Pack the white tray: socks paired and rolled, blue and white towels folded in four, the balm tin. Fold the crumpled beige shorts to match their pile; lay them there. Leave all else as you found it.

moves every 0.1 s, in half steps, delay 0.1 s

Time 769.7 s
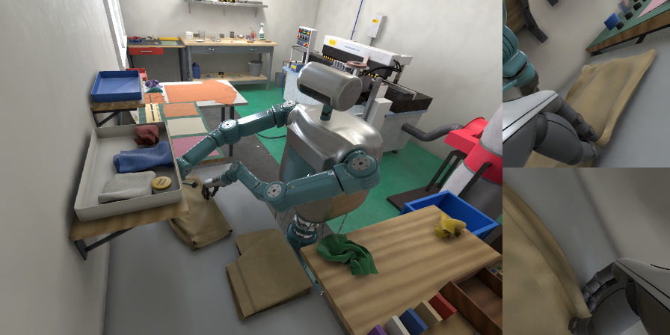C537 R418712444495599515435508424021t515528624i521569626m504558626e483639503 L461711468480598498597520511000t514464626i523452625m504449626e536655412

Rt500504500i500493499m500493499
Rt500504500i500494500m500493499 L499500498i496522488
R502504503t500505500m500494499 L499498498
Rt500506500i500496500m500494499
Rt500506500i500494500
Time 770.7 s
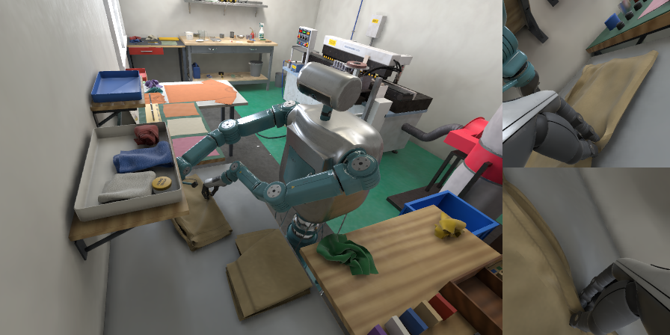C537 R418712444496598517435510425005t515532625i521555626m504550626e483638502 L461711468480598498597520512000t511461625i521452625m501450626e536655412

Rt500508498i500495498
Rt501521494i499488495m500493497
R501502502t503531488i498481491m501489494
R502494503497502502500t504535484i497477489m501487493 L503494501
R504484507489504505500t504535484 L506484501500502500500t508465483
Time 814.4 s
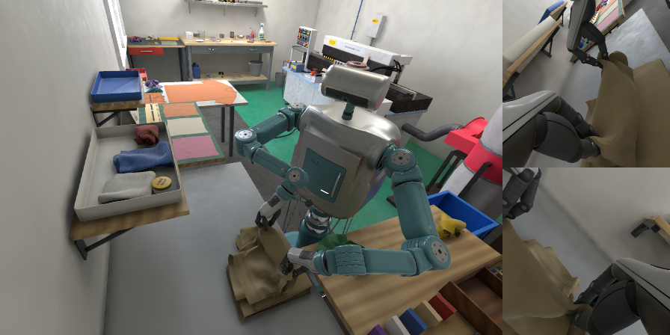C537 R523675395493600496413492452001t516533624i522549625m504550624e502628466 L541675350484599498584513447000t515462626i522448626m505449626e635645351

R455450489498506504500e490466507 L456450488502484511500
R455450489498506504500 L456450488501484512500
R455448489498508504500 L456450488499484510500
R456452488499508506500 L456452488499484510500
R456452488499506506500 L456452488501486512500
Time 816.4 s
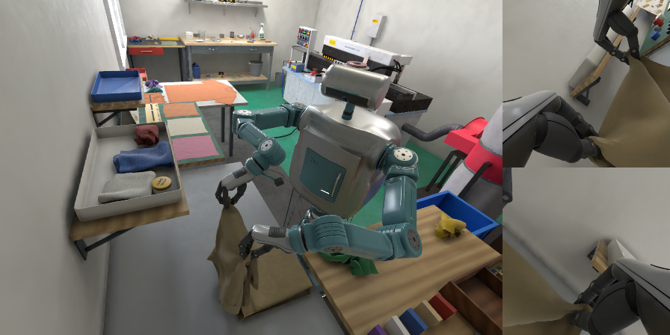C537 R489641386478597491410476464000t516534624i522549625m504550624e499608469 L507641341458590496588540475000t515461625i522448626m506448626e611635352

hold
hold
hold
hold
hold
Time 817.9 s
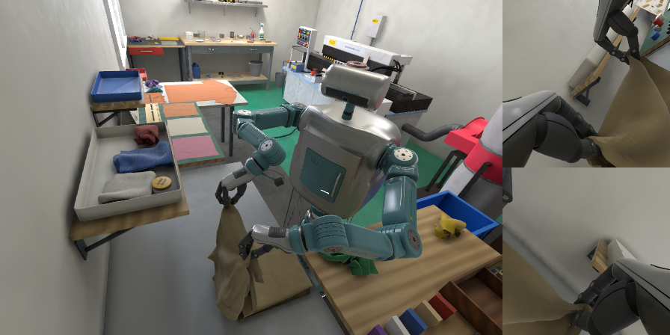C537 R489641386478597491410476464000t516534624i522549625m504550624e499608469 L507641341458590496588540475000t515461625i522448626m506448626e611635352

hold
hold
hold
hold
hold
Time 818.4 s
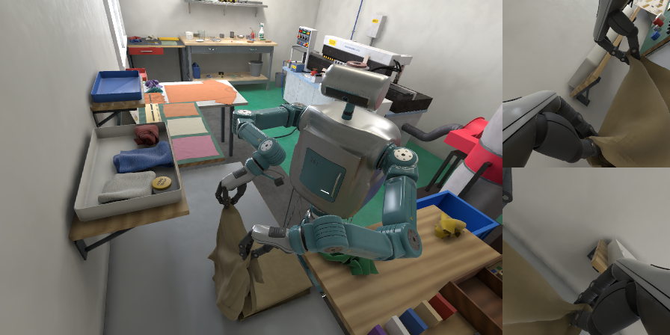C537 R489641386478597491410476464000t516534624i522549625m504550624e499608469 L507641341458590496588540475000t515461625i522448626m506448626e611635352

hold
hold
hold
hold
hold
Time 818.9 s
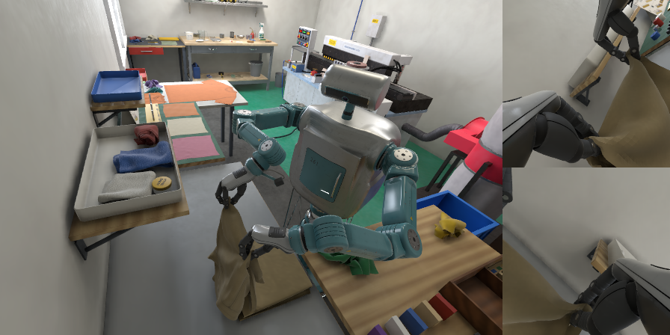C537 R489641386478597491410476464000t516534624i522549625m504550624e499608469 L507641341458590496588540475000t515461625i522448626m506448626e611635352

hold
hold
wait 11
R481500500499500503500 L482500498501498502500
R464500500499500506500 L465500497502498506500
R458502499497500507500 L460500498500498507500
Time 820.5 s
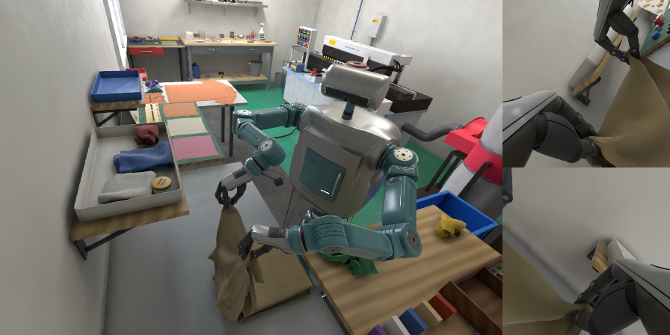C537 R487641386476597491410474464000t516534624i522549625m504550624e498609470 L505641341457590496588541476000t515461625i522448626m506448626e608634354

R466502499497500507500 L467500498500498507500
R477500501497500507500 L479500497502498506500
R487502502 L486502497502496506500
R493510500499500503500 L493510500
R498518501 L498516501
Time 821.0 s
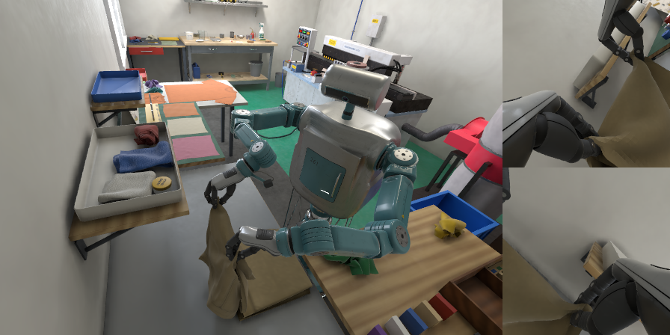C537 R479641385472595489412470464000t516534624i522549625m504550624e497610471 L498641340452587496586547479000t515462625i522448626m506448626e605635356

R503526501 L503526501
R503532501 L504532499
R504534502 L504534499
R507532503e498512504 L506532501
R512526504501500497500e500506500 L512526504498502497500
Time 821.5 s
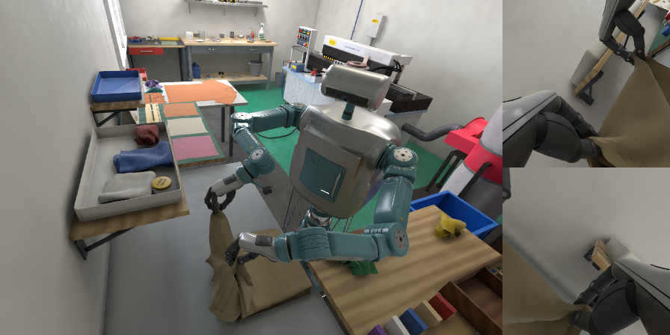C537 R480649386471595489412469464000t516534624i522549625m504550624e497614471 L498649341452587496586547479000t515461625i522448626m506448626e607640356

R522522505501500494500 L522522507497504492500
R534518508501500494500 L534518508499506491500
R544518509503500493500 L544518509499506491500
R549516508503500493500 L547518510499506491500
R547518510504500495500 L547518510498506489500
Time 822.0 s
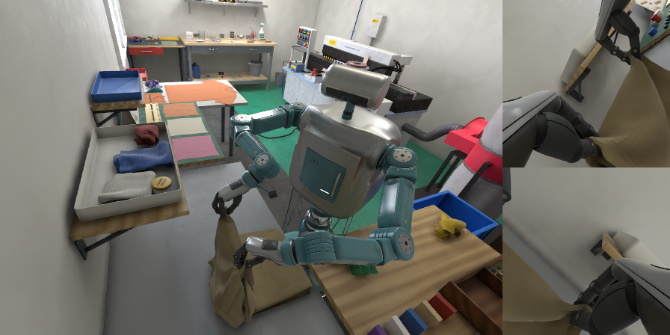C537 R488655388476597490411474464000t516534624i522549625m504550624e498617471 L507655343457590496588541474000t515462625i522448626m506448626e614643354

R543520510504500495500 L543520510498506489500
R539522508503498493500 L539522508499506491500e533500488
R536524507e502508496 L536524507499506491500
R536524507503498493500 L536524507498506489500
R536524507503498493500 L534524508496506491500
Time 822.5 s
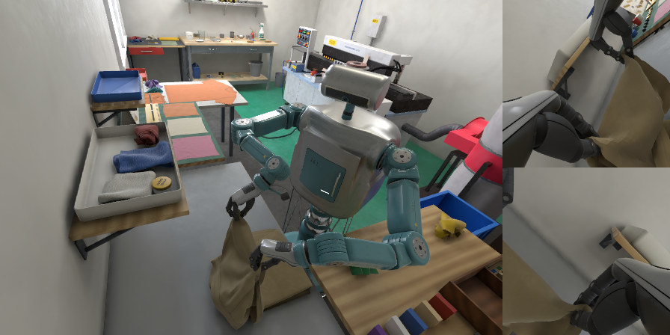C537 R499661390480598492410479462000t516534624i522549625m504550624e499620469 L518661345465594496589532469000t515462625i522448626m506448626e623643352

R536528507503498493500 L534526508497506492500
R537530509504496495500 L537530509499506491500
R534528508504498495500 L536528507499504491500
R522516505 L522518505498504494500
R508506502
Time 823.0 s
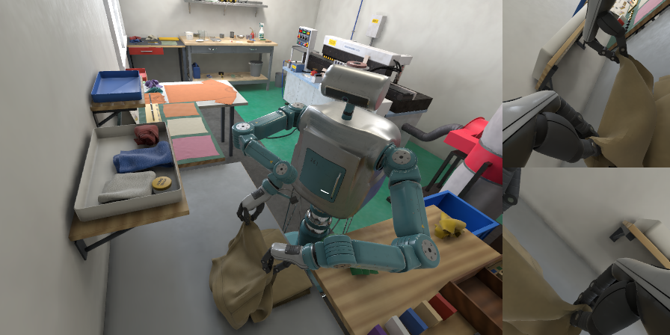C537 R509668392485599494410484460000t516534624i522549625m504550624e500624468 L527668347472596496590525464000t515462626i522448626m506448626e629645351

L500500500
hold
hold
hold
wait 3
B500496495
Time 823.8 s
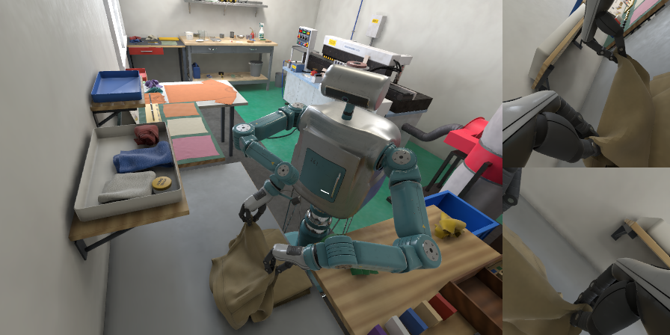C537 R509668392486599494410485460000t516534624i522549625m504550624e500624468 L528668347472596496590524464000t515462626i522448626m506448626e629645351

B499485481
B496471464
B494458450
B493451441
R499498503 B493449438
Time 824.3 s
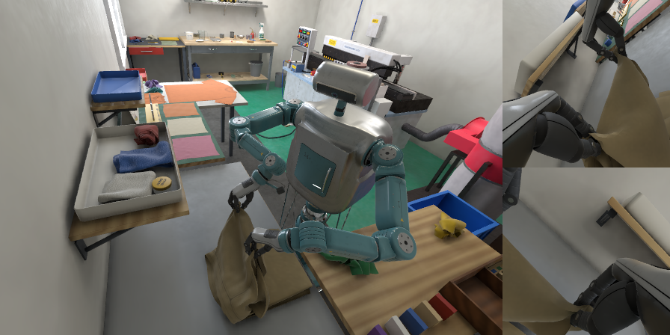C537 R492668418485599496405484472000t516534624i522549625m504550624e491624499 L505668371472596500585525453000t515462626i522448626m506448626e601645365

B494452441
B495459450
Rm501491496 B496470464
B498484480
hold
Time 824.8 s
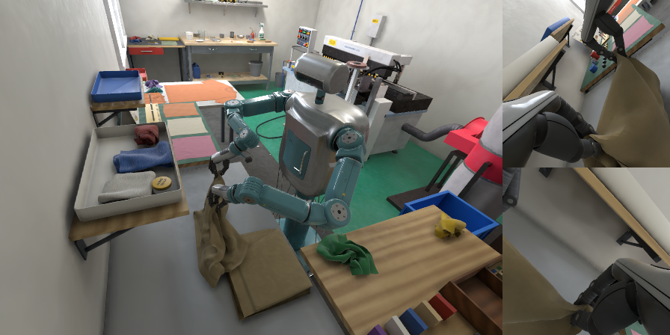C537 R471668462485599498402485490000t516534624i522549625m504549624e486624537 L475668414473596504574524438000t516462626i522448626m506449626e573645386

Rm500491495
hold
Rt503533485
hold
hold
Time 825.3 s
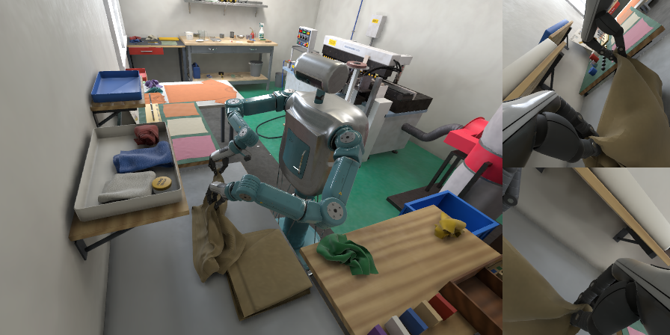C537 R472668462485599499402485490000t516534624i522549625m503548624e486624536 L475668413472596505574524437000t516462626i522448626m506449626e573645385

hold
hold
R494500530500494500500 L495500529501500497500
R486502559501486497500 L493502558499498496500
R484506573501482497500 L494504574499498496500
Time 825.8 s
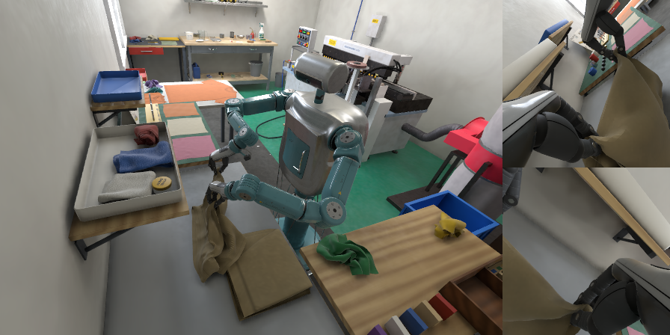C537 R471668465485599499402485487000t516534624i522549625m503548624e484624544 L475669417474596505574524438000t516462626i522448626m506449626e571646387

R486508569501482497500 L497506572501498494500
R489510563501482497500e494496585 L501510564501496494500
R492512560502484496500e498492580 L505512562501496494500
R495512558502484496500 L509514561501498494500
R498514554501484497500 L511514557501498494500
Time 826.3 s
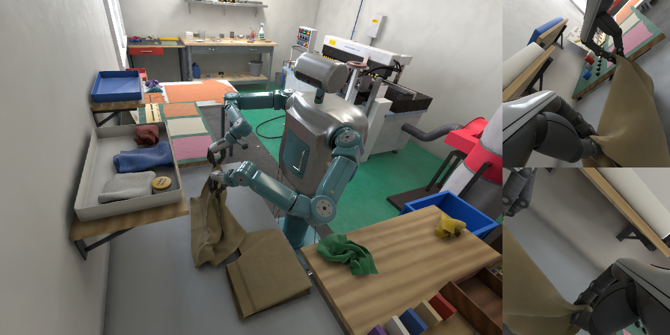C537 R468671483488599497405487471000t516534624i522549625m503548624e483624566 L475671435478597505577520440000t516462626i522448626m506449626e566648391

R499516549499482496500 L514516551501498494500
R501518545499482496500 L516518547499498496500
R508520541501484497500 L521520543501498494500
R514524539503486498500i496477488 L529522543501498494500
R521528539503486498500 L535528542500498493500
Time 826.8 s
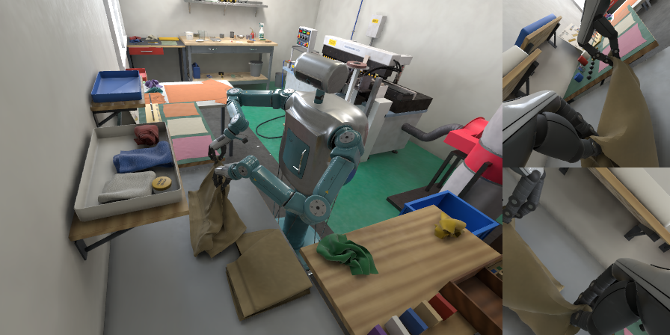C537 R469676495491599496410490457000t516534624i522549625m503548624e487626583 L479676448483598505580517442000t516462626i522448626m506449626e565652394

R528534539501486497500 L539534541502498492500
R534538537501486497500t503533485m502492496 L543536539503498493500
R538538535501486497500 L546540537501498494500
R538538532501486497500e522508536 L544540533500498493500
R537540531501486497500e520506534 L543540532500498493500
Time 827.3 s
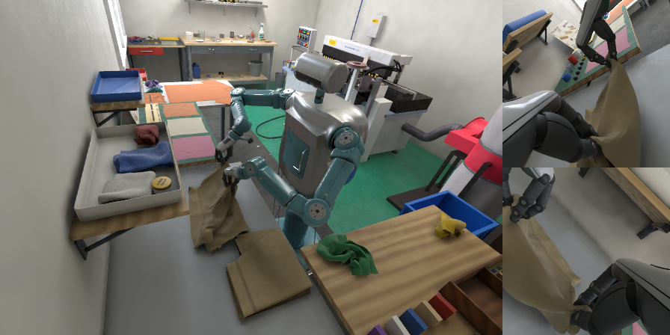C537 R477685505493600496417492445000t516534624i522549625m504547624e492629594 L491685458489599506582513444000t516462626i522448626m506449626e569659397

R535540527502488499500 L540538528
R535540525502490499500 L541538526499500496500
R533538521500492500500 L538538525
R533538521500490500500 L538540525499500498500
R533540521500490500500 L537542523499500498500
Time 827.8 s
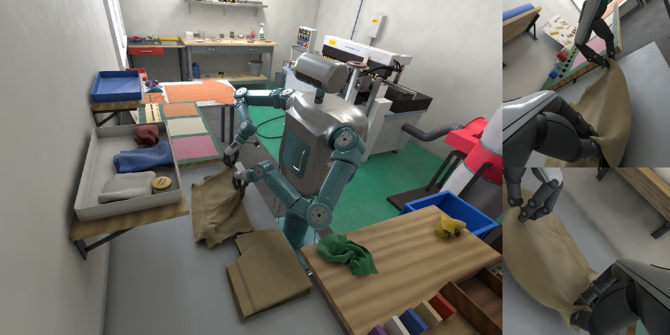C537 R486696512494600496422493437000t516534624i522549625m504547624e497633601 L501696466492600505583509444000t516462626i522448626m506449626e575665399

R535542520500490500500 L538542521498500497500
R534542518500492500500 L535542517
R532540515501492497500 L534540516
R521526510501494497500 L523524509
R508510504500498500500 L509508503
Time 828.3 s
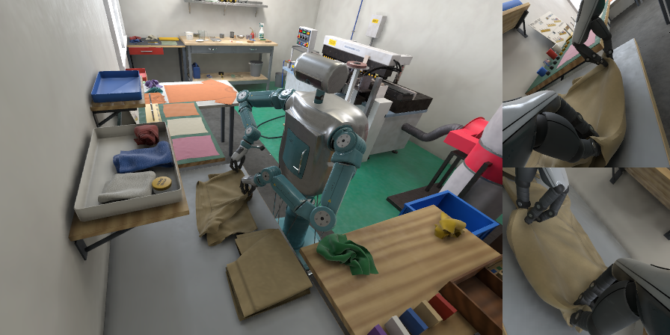C537 R495706517496600495428494431000t516534624i522549625m504547624e502637605 L511707471494600504583507444000t516462626i522448626m506449625e581670401

hold
L500500500499500498500
hold
hold
hold
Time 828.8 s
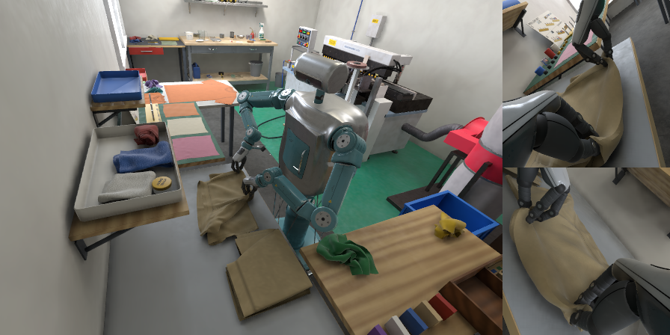C537 R495707517495600495428493431000t516534624i522549625m504547624e502637605 L511707471494600504583507444000t516462626i522448626m506449625e581670401

hold
R499500498
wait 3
Rt502530488i497481491m501495497 Lt503468485i497520490m499508495
Rt500512495i499499498m500509500 L500502500t501488494i499503497m498495499
Rt499491500i500519501m500522502 Lt500513499i499483500m498485500
Rt499483500i500524500m500525501 Lt499523500i499478500m499481501
